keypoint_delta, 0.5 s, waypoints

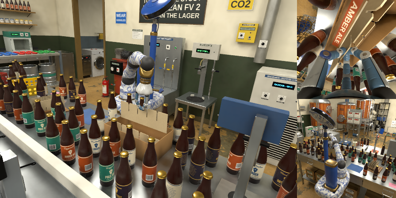R -11 406 964, -5 100 6, -59 2 -81, 0, tips 0 -9 147, 6 3 146, -6 3 146. Base. Camera 632, 2 34 94, 100 -5 0

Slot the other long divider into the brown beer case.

R508615498504500517481500486t500524484i485481486m514481486 B500500500
